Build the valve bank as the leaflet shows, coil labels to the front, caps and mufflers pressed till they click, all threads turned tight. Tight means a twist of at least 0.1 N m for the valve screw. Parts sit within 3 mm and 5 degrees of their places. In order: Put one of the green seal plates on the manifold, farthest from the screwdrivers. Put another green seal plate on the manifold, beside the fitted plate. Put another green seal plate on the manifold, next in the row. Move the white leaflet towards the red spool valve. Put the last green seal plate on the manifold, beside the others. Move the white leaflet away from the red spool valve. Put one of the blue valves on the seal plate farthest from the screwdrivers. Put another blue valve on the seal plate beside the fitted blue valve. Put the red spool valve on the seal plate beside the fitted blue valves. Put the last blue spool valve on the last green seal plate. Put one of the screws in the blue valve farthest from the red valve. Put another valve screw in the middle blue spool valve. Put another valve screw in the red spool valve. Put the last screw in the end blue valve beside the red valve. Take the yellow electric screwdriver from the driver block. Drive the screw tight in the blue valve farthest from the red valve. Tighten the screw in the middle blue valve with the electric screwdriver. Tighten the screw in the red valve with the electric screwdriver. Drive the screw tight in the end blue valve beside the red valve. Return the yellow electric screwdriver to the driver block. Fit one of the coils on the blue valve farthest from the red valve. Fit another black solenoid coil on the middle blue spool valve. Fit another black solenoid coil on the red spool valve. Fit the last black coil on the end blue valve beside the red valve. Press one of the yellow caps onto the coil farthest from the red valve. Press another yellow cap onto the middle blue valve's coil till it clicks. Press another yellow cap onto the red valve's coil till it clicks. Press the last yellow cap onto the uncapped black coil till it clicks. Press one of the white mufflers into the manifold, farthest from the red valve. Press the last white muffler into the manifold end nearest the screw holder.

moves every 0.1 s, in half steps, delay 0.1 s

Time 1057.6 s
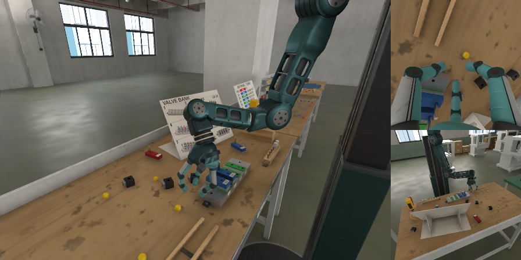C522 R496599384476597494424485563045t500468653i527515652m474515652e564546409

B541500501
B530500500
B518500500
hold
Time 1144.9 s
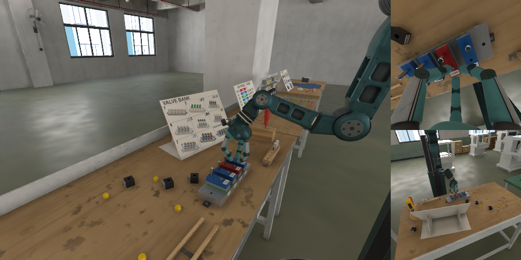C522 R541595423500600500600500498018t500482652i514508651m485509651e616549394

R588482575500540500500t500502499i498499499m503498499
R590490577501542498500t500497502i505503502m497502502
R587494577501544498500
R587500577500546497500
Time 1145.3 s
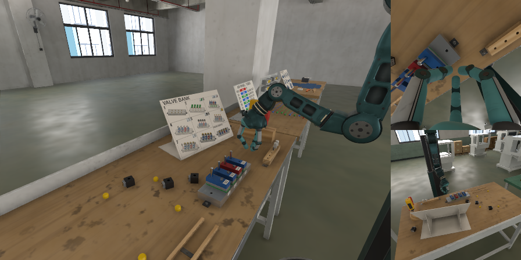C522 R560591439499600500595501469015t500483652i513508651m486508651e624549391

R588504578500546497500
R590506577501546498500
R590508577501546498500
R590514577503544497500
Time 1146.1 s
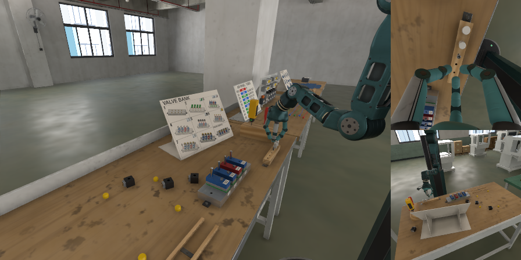C522 R596596470500600500559500419019t500482653i516509652m485509652e625549393

R512524510
R502516501
hold
hold
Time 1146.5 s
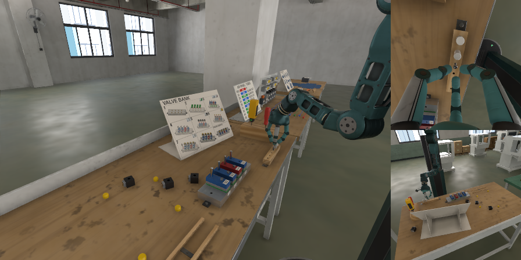C522 R598601472500600500556500417019t500482653i516509652m485509652e625549394

hold
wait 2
R500508500500502500500
R499518502
R500524500
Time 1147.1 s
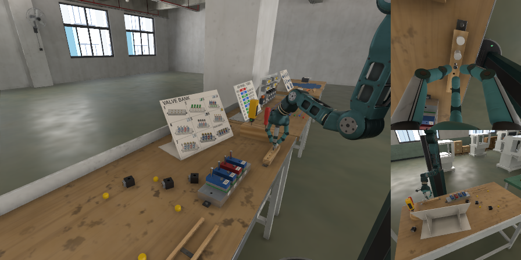C522 R598601472500600500555500417019t500482653i516509652m485509652e625549394

R500524500
R500522500
R500516500
hold
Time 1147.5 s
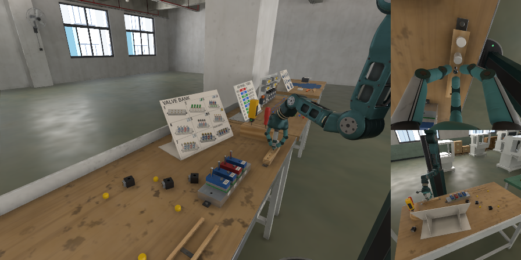C522 R598607472500600500555500416019t500482653i516509652m485509652e625549394

R500502500
hold
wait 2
Rt500506500i496498500m504498500
hold
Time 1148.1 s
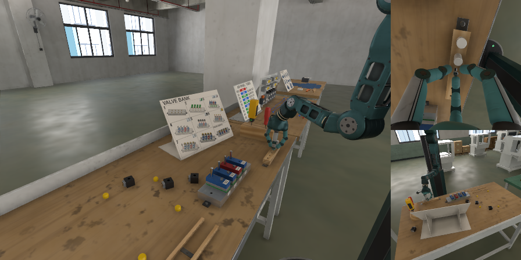C522 R598608472500600500555500417019t500482653i516509652m485509652e625549394

Rt500506500i496497500m504498500
Rt500506500i496497500m504498500
Rt500506500i496497500m504498500
Rt500502499i499499499m501499499
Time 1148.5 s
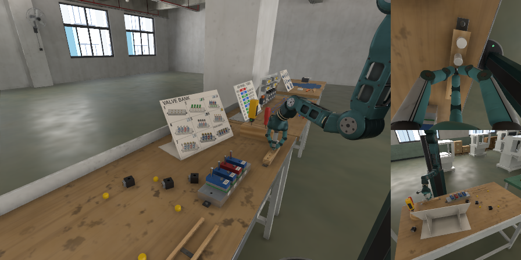C522 R598608472500600500555500417008t500489653i511507653m489507653e625549394

Rt500504497i494497496m506497496
Rt500507495i490494494m510495494
Rt500509495i488493493m511494493
Rm511494494
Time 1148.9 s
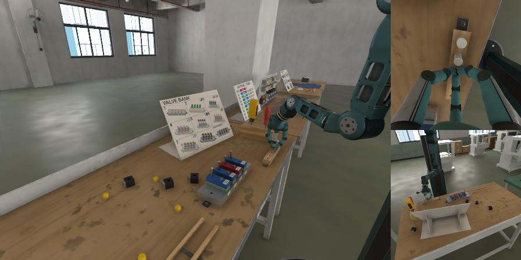C522 R598608472500600500555500417006t500491652i510506652m489506652e625549394

Ri489494494
hold
hold
R500478500
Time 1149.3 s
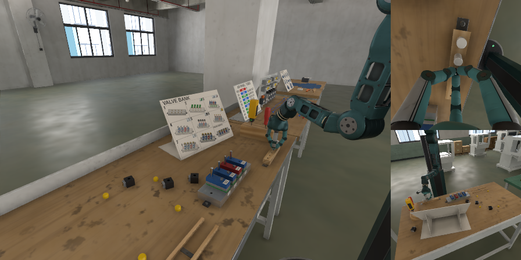C522 R598608472500600500555500417005t500491652i510506652m490506652e625549394

R498454499
R486430488500494500500
R468418476500488500500
R446428459500478500500
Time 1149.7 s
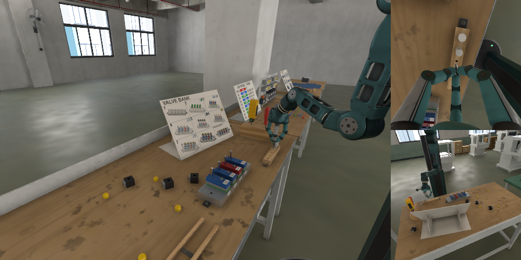C522 R596596471500600501557500418005t500491652i510506652m490506652e625549393

R427448443498470499500
R418464436498466499500
R415474433499464502500
R414484432499462502500
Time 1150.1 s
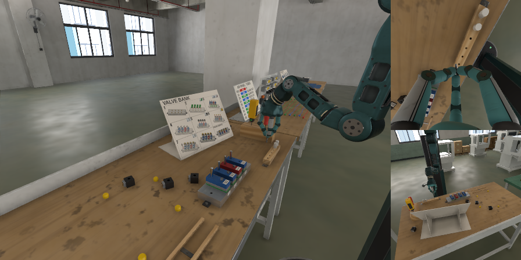C522 R581585459501600501574500433005t500491652i510506652m490506652e624549392

R412490430497462500500t500507497i488495494m511495494
R411494429497462500500i488495494m512495494
R411500432499462502500i488495494m512495494
R411508432499462502500t500507496i488495494m512495494
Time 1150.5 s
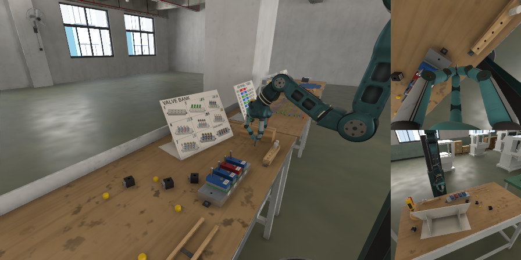C522 R562583444501600501590500456005t500491652i510506652m489506652e622549393

R417516434499466502500i488495494m512495494
R435524450499476502500i488495493m512495493
R459532468499486502500i488495494m512495494
R480528486497492503500i488495494m512495494
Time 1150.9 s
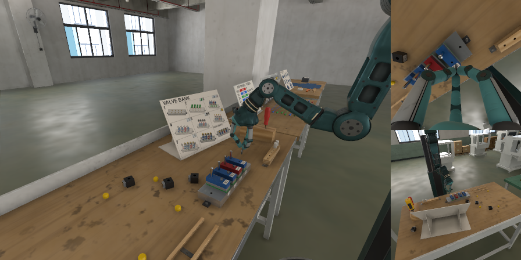C522 R547587432501600501597499476005t500491652i510506652m489506652e618549394

R495520496i488495494m512495494
Ri488495494m512495494
Ri488495494m512495494
Ri488495493m512495493
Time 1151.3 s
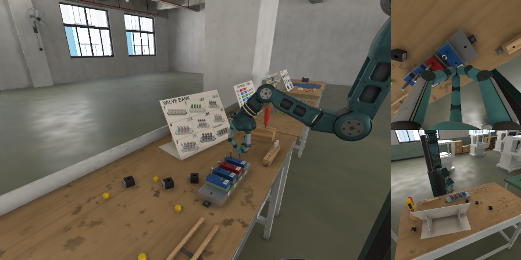C522 R545591431500600500598500478005t500491652i510506652m489506652e618549394

Ri488496493m512495493
Ri488496493m512495493
Ri488496494m512495494
R500500500i488496494m512495494
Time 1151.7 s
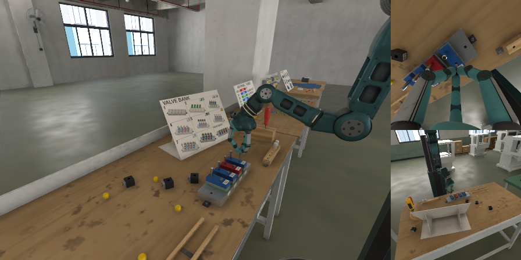C522 R545591431500600500598500478005t500491652i510506652m490506652e618549394

Ri488496494m512495494
Ri488496494m512495494
Ri488496494m512495494
Ri488496494m513495494
R499502502t500506497i488496494m513495493
R499504502i488496494m513495493
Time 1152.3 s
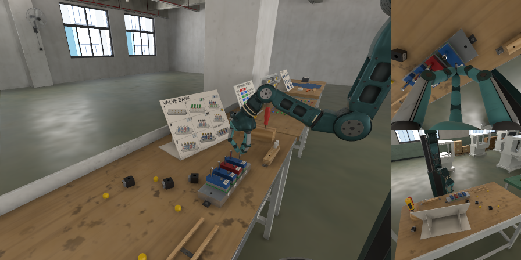C522 R545591431500600500598500478005t500491652i510506652m489506652e618549394

R499506502i488496494m512495493
R500510500i488496494m512495494
R500510500i488496494m512495494
R500510500i488496494m512495494
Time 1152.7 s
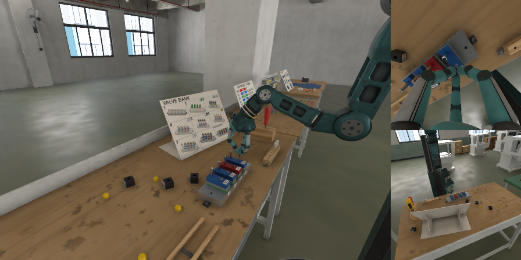C522 R545592431500600500598500478005t500491652i510506652m490506652e618549394

R500512500i488496494m513495493
R501512498i488496494m513495493
R501514498499500502500i488496494m512495493
R500500500500500500500i488496494m512495494
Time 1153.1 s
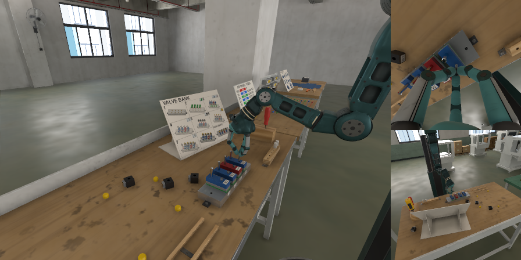C522 R545594431499600500598501478005t500491652i510506652m490506652e618549394

Ri488496494m512496494
Rt500507496m506497497
hold
hold
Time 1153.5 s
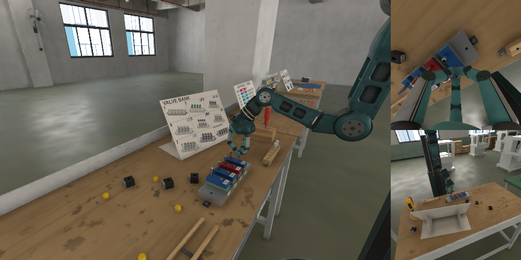C522 R545594431499600500598501478000t500492652i508505651m493504650e618549394

hold
R501490498
R500484500
R500488500
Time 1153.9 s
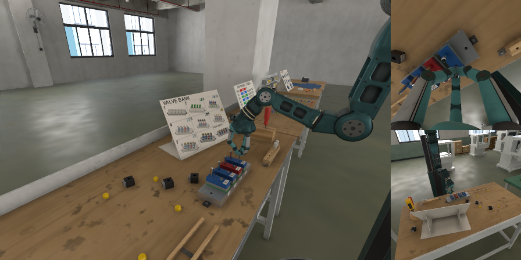C522 R545593431499600500598501478000t500492651i508505651m493504650e618549394

hold
hold
hold
hold
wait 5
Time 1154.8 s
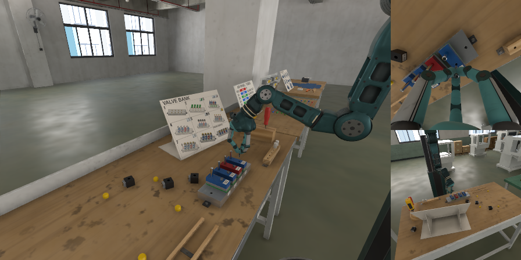C522 R545592431499600500598501478000t500492651i508505651m493504650e618549394

R500502500
R501506498499500502500i492494495
R501510498i492494495
R501512498i492494495
R501512498502500501500i492494495
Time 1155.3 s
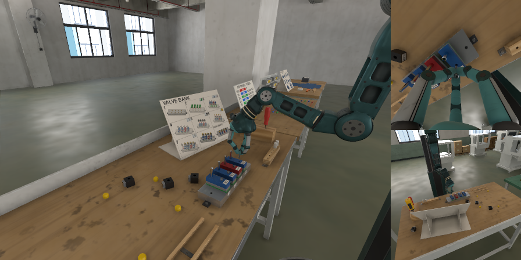C522 R545593431499600500598501478000t500492651i508505651m493504650e618549394

R501512498i492494495
R503508500i492494495
R501504498i492494495
Ri492494495
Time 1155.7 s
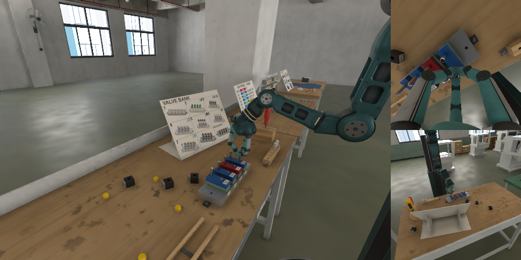C522 R546595430498600500598502478000t500492651i508505651m493504650e619549393

R500500500i492493495
Ri492493495
Ri492493495
Ri492493495
Ri493493495
Ri493493495
Ri493493495
Ri493493495
Ri493493495
Ri493493495
R499502502i493493495
Ri493493495
R500502500i493493495
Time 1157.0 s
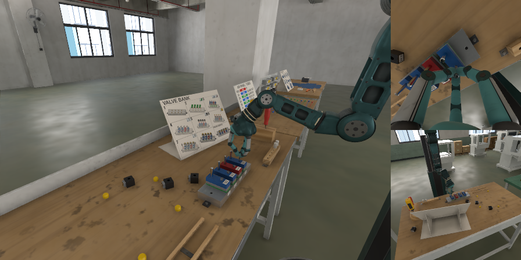C522 R545595431498600500598502478000t500492651i508505651m493504650e620549393

R500504500i493493495
R500508500i493493495m505497497
R500510500i493493495
R501512498t501507497i493493495
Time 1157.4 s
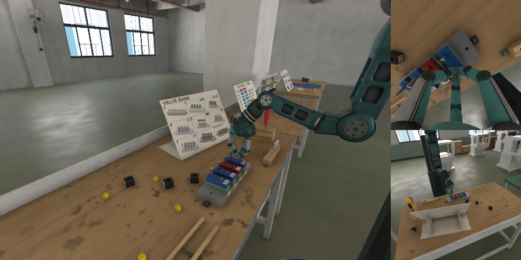C522 R545596431498600500598502478000t500492651i508505651m493504650e620549393

R501514498t501507497i493493495
R500498500i493493495
Ri493493496
Ri493493495
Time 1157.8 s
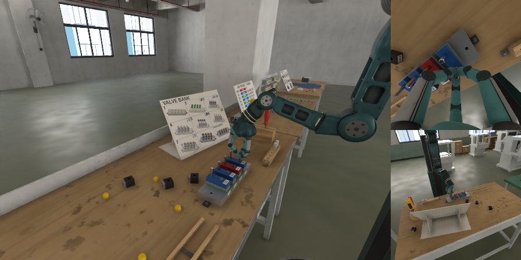C522 R545596430498600501598502478000t500492651i508504650m493504650e620549393

Ri493493495
Ri493493495
Rt501507496i493493495
Rt501507496i493493495
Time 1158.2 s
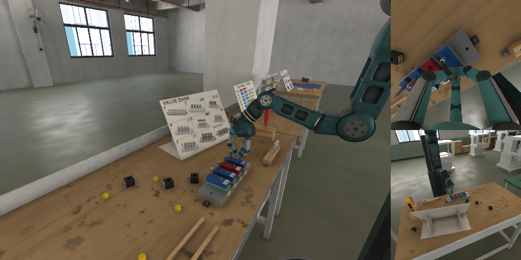C522 R545596431498600500598502478000t500492651i508505651m493504650e620549393

R500498500t501507496i493493495
Ri493493495
Ri493493495
Ri493493495
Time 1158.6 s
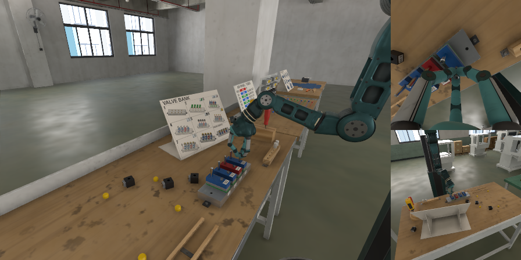C522 R545596431498600500598502478000t500492651i508505651m493504650e620549393

Ri493493495
Ri493493495
Ri493493495
Ri493493495
Ri493493495
Ri493493495
Ri493493495
Ri493493495
R497500500i493493495
Ri493493495
Ri493493495m506496496
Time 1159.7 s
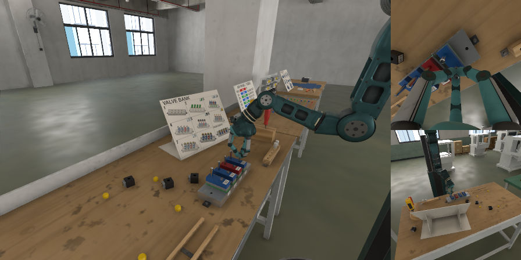C522 R545596430498600500598502478000t500492651i508505651m493504650e619549393

R500502500i493493495
Ri493493495
Ri493493495
R500502500i493493495
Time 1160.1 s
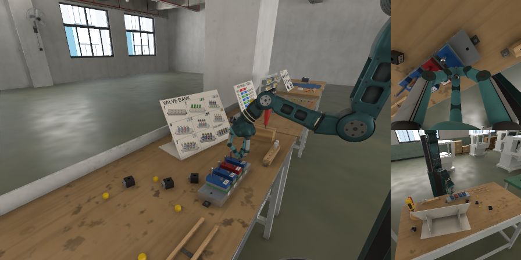C522 R545596431498600500598502478000t500492651i508505651m493504650e619549393

R500504500i493493495
Ri493493495
R500504500t501506497i493493495
R500506500t501506497i493493495
R500500500t501506497i493493496
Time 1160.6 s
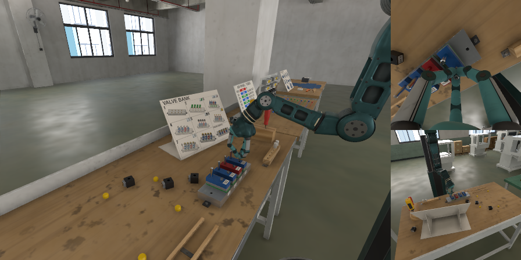C522 R545597431498600500598502478000t500493651i508505651m493504650e619549393

Ri493493496
Ri493493495
Rt501507496i493493495
Rt501507496i493493495
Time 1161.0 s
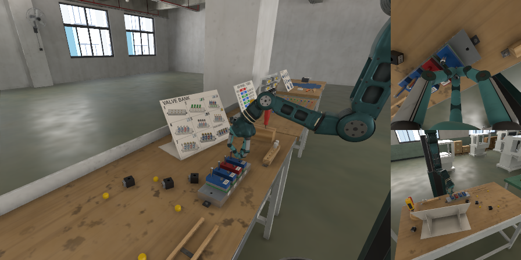C522 R545597431498600500598502478000t500492651i508505651m493504650e619549393

Rt501507496i493493495
Rt501507497i493493495
R500500500t501507497i493493495
Ri493493495
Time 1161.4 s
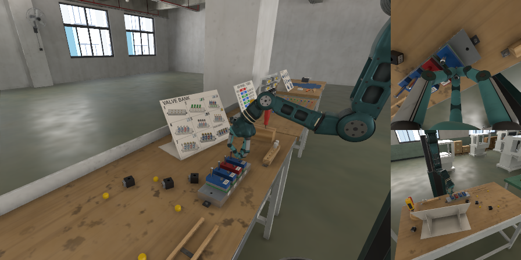C522 R545597431498600500598502478000t500492651i508504651m493504650e619549393

R503500500t501507496i493493495m506497497
Rt501507496i493493495
Rt501507496i493493495
Rt501507496i493493495
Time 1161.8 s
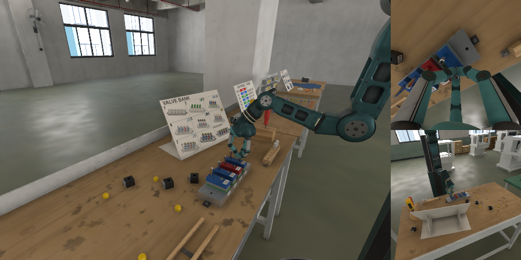C522 R545597430498600500598502478000t500493651i508504651m492504650e620549393

Rt501507496i493493495
Ri493493495
Ri493493495
Ri493493495
Ri493493495
R498498499i493493495
Ri493493495m507496496
Ri493493495
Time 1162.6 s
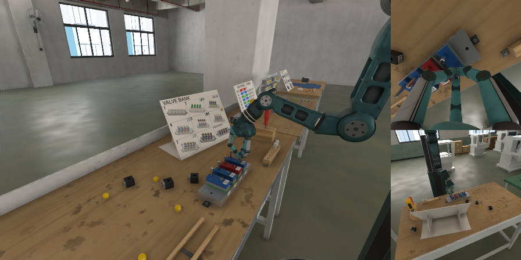C522 R545597430498600500598502478000t500493651i508504651m492504650e620549393

Ri493493495
R499500502i493493495
Ri493493495
R500500500i493493495
Ri493493495
Ri493493495
Ri493493495
Ri493493495
Ri493493495
Ri493493495
Ri493493495
R502502501i493493495
Ri493493495
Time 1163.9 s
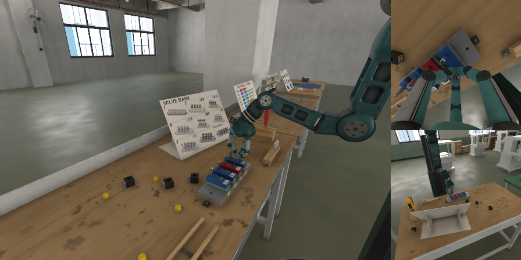C522 R545597430498600500598502478000t500493651i508504651m492504650e619549393

R500500500i493493495
Ri493493495
R498500499i493493495
Ri493493495
Ri493494495
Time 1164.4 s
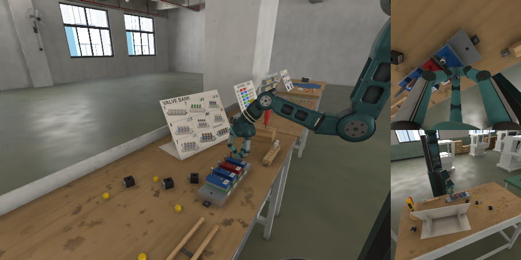C522 R545597430498600500598502478000t500493651i508504651m492504650e620549393

Ri493494495
R501502498i493493495
R503502500i493493495
R502500501i493493495
Ri493493495
R499500502i493493495
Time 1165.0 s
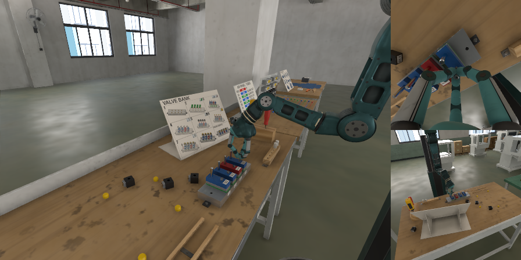C522 R545597430498600500598502478000t500493651i508505651m493504650e620549393

Ri493494495
Ri493494495
R498502499i493494495
Ri493494495
R500504500i493494495
R500506500t501506497i493494496
